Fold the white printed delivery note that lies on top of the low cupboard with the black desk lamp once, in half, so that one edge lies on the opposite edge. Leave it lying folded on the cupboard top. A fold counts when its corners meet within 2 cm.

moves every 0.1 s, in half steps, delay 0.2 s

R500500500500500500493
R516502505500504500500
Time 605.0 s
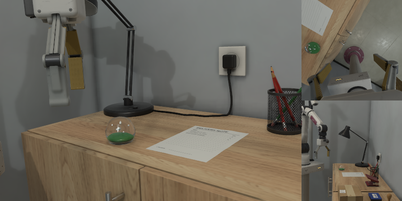C511 R466519375500600500506500400144

R542504512497512499481
R573510525495522497500
R598514538492530494486
R618522553491536492500
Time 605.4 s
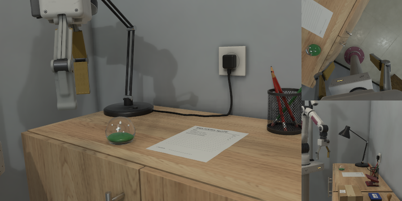C511 R471520376500600499501499400125

R633530567493540490484
R639540581492544488500
R642550595493546485492
R635558606495546485500
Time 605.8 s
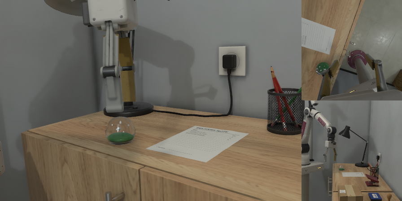C511 R488523384503600494482495402096

R628564612496546482500
R612566615498544482500
R600566615500540481500
R580562607503534482500
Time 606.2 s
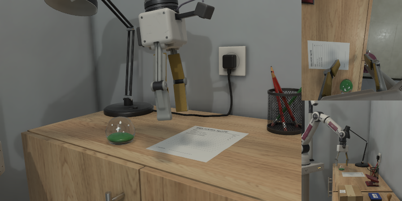C511 R511532401508599489457493410090

R565556593503530484500
R542540566503520489500
R523522539502512493500
hold
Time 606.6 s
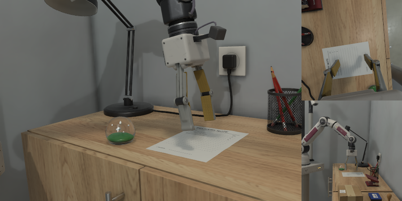C511 R524543418514598487439498421090

hold
hold
R502504499
R502522499
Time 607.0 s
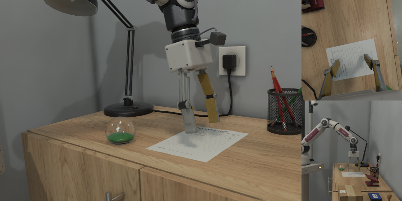C511 R526544421516598487436500423090

R503542501
R500548500
R500540500
R500524500
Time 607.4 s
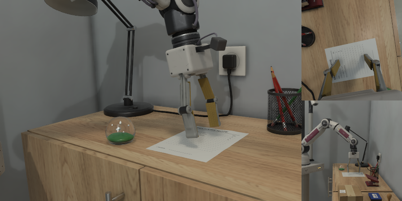C511 R526548421516598487436500423090

R500514500500500500496
hold
R498506501500500500490
hold
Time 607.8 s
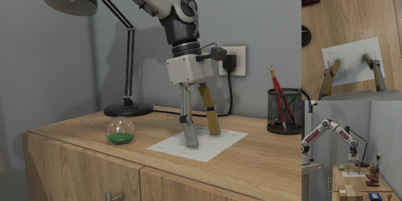C511 R526552421516598487437500423090

R498508501500500500490
R498508501500500500490
R498508501500500500490
R498508501499500498490
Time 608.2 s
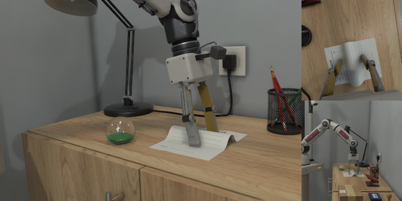C511 R526551421516598487437500423071

R498510501499500498490
R498508501500500500490
R498508501500500500490
hold
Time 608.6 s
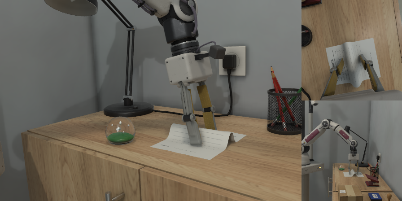C511 R526551421517598487437500423061

hold
R500508500500500500490
R500508500500500500490
R500508500500500500490
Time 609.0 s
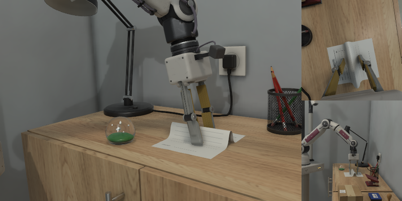C511 R526551421517598486437500423052

R500508500500500500490
R500508500500500500490
hold
hold
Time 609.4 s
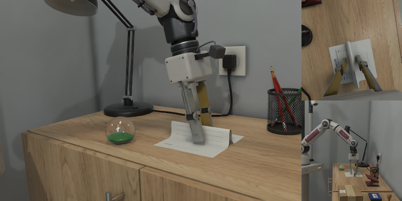C511 R526551421517598486437500423033

hold
R499498498500500500492
R499488498501500502490
R499476498501500502490
R500466500502500499490
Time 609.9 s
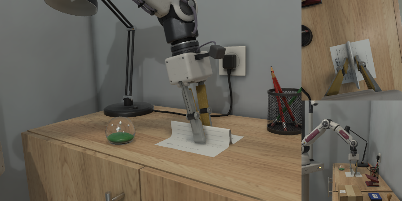C511 R526551421517598486437500423024

R501458502508500493493
R503452503517500486494
R505446503525500479495
R504448505532500475500
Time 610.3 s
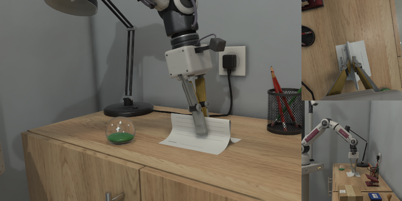C511 R526547421517598488437501423002

R504456505536500474500
R504468505536500474500
R503480503526500481500
hold
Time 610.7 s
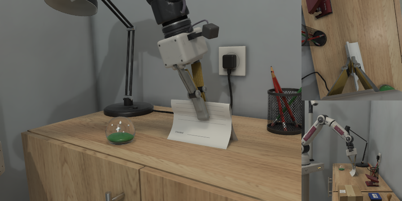C511 R527538422529596503438521424002

hold
hold
hold
R500512500506500494500
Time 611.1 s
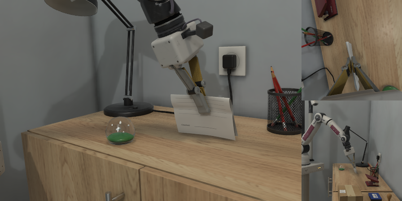C511 R527536422537592513441535427002

R497522499513500489500
R493536490513500489500
R488540483
R484542478
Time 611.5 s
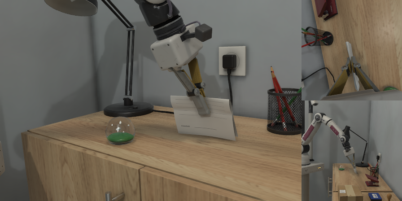C511 R527537423539591516441538428002

R483538480
R486528483
R493518490500500500533
R496510495
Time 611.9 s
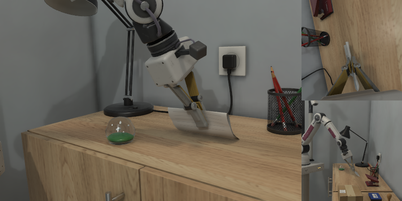C511 R525544420542589519443542430002

hold
hold
hold
hold
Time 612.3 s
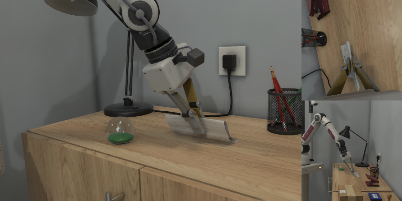C511 R524546418542589519443542430015

R497500499498500501505
R491498492494500506500
R482494483485500511500
R476490472478500517500
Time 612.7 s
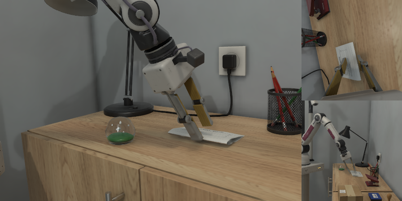C511 R524546418542589519443542430040

R475490460471500522500
R480490452466502525480
R501492451463502529500
R528494455463502529460
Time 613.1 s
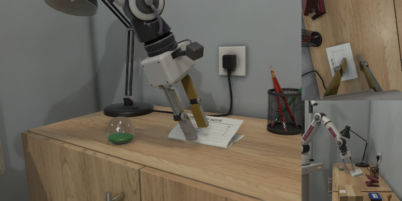C511 R520545415534593510440530426040

R552500471471500522500
R560508485480500515500
R547508497
hold
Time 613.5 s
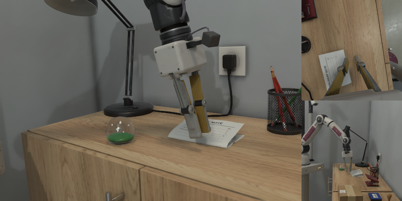C511 R524544407518598490437504423000

R509502501
hold
hold
hold
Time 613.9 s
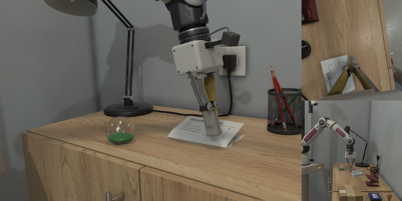C511 R529545407516598487437500423000

R507508508500498500500
R514518519
R521526527500496500500
R521530527500496500500
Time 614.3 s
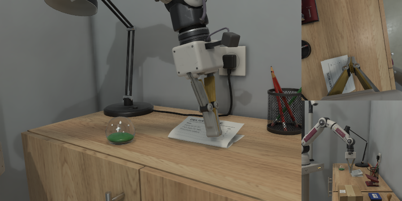C511 R529545407516598487437500422000

R517532520
R510534512
R503526503
R500512500
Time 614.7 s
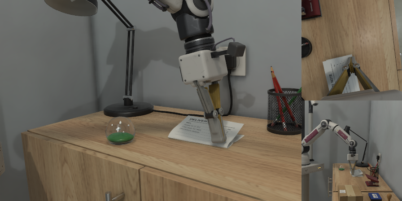C511 R532550411516598487438500421000

R500492500
R493474504
R464464526
R431466554
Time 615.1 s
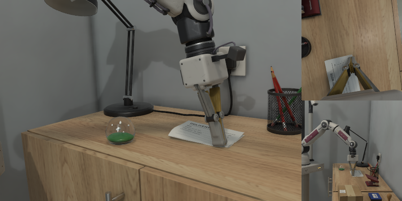C511 R533552412516598487438500421000

R404486573
R398506576
R425528555
R459540530
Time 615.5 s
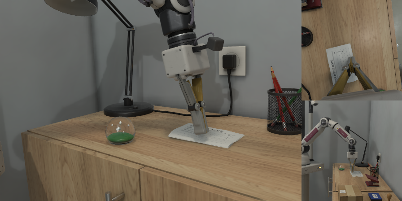C511 R522547420517598487439500421000

R488536510
hold
hold
hold
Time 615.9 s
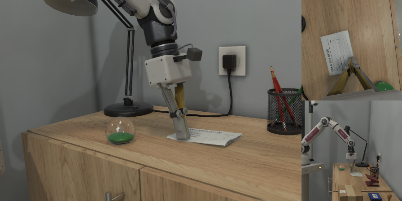C511 R515552425517598487439500421000

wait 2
R500486500
R497462499500500500540
R486430494500500500540
R470408486500500500540
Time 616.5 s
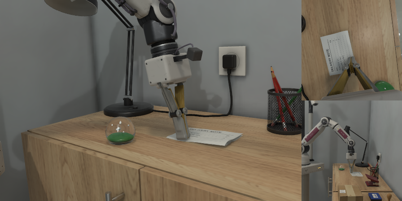C511 R515551426516598487439500421000

R447402479500500500540
R433408473500500500540
R424426472501500502540
R431444474501500502540
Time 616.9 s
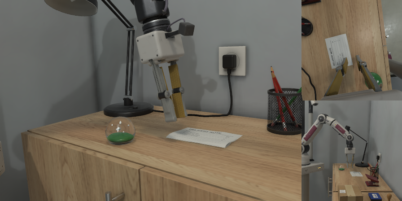C511 R508535423517598487439501421047

R452468482499500503540
R476484491498500501540
R492496496498500501540
R497500499500500500532
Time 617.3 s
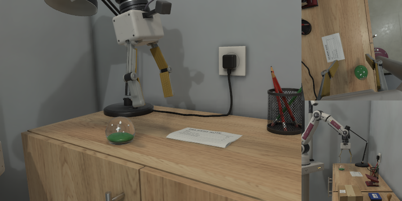C511 R499528420517598488439501421104

hold
hold
hold
hold
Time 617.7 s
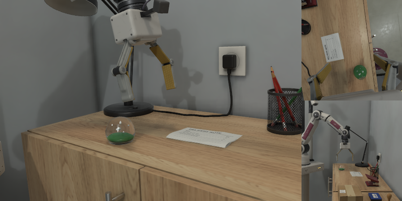C511 R498528419517598487439500421144

hold
hold
hold
hold
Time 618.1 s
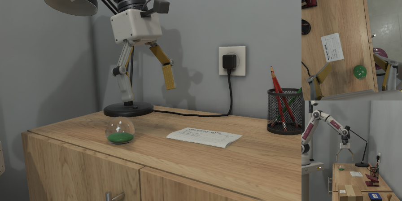C511 R498528419517598487439500421144

hold
hold
hold
hold
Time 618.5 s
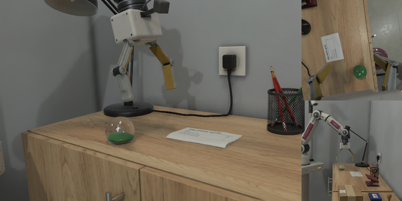C511 R498528419517598487439500421144

done
